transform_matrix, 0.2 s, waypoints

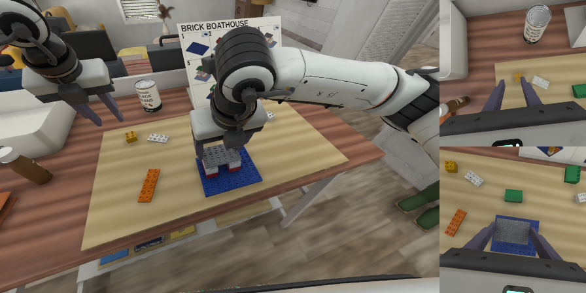R 421 -28 82, 34 8 -94, 22 -97 0, 95. L 528 272 119, 34 10 -93, 28 -96 0, 44. Base. Camera 148 -6 402, 66 -5 -75, -8 -100 0
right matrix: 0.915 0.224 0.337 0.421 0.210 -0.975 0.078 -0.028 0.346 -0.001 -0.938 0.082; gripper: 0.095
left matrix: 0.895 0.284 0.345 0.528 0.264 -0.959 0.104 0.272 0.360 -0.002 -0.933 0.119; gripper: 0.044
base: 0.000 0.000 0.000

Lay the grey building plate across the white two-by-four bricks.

right matrix: 0.915 0.224 0.337 0.421 0.210 -0.975 0.078 -0.029 0.346 -0.001 -0.938 0.079; gripper: 0.085
